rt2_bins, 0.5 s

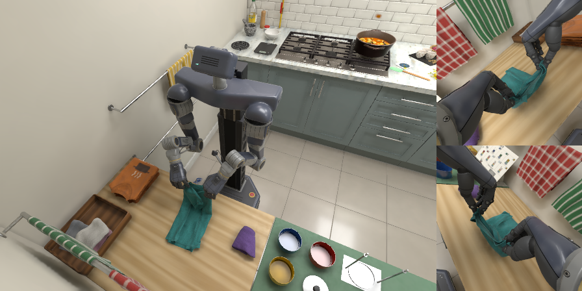R 373 -51 920, 3 21 -98, 85 51 13, 0, tips 16 35 125, 24 49 125, 2 47 126, -13 47 121, -28 48 109. L 361 74 920, 8 -20 -98, -93 34 -14, 0, tips 13 -38 125, 20 -52 126, 5 -51 126, -12 -47 121, -27 -49 109. Base. Camera 813 411 1899, -58 -33 -75, -44 90 -6

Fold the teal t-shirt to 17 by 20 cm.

0 157 130 139 126 144 128 255 128 128 128 128 128 128 128 128 128 128 128 128 128 128 128 157 131 140 127 145 128 255 128 128 128 128 128 128 128 128 128 128 128 128 128 128 128 128 128 128
